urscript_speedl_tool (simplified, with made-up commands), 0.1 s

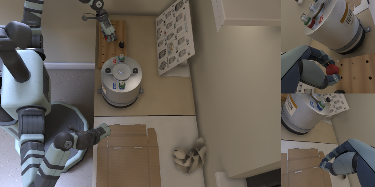R -61 1216 330, 0 100 0, 74 0 68, 0, tips 13 37 104, 14 46 105, 5 37 57, -8 35 50. L -66 1303 891, 0 100 0, -65 0 76, 19, tips 13 -23 104, 20 -54 105, 5 -54 105, -8 -36 47. Base. Camera 2264, 8 91 40, 100 -9 0

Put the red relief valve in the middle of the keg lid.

right: speedl(in_tool([0.000, 0.000, 0.000, 0.00, 0.00, 0.00]), a=5)
right: rq_move(254)
right: set_thumb([0.000, 0.000, 0.000])
right: set_index([0.000, 0.000, 0.000])
right: set_middle([0.000, 0.000, 0.000])
right: set_ring([0.000, 0.000, 0.000])
left: speedl(in_tool([0.051, -0.136, -0.173, -0.03, -0.01, -0.01]), a=5)
left: rq_move(241)
left: set_thumb([0.000, 0.000, 0.000])
left: set_index([0.000, 0.000, 0.000])
left: set_middle([0.000, 0.000, 0.000])
left: set_ring([0.000, 0.000, 0.000])
set_base([0.000, 0.000, 0.00])
